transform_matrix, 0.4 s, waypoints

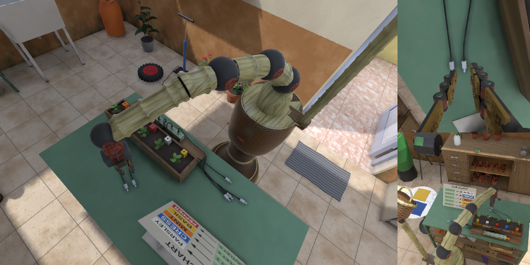R 824 -193 141, 1 0 -100, -98 20 -1, 26. Base. Camera 849 184 920, -43 -34 -84, -73 68 9
matrix: -0.203 -0.979 0.007 0.824 -0.979 0.203 0.000 -0.193 -0.001 -0.006 -1.000 0.141; gripper: 0.026
base: 0.000 0.000 0.000

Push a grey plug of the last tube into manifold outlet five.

matrix: -0.194 -0.981 0.007 0.825 -0.981 0.194 -0.004 -0.192 0.003 -0.007 -1.000 0.021
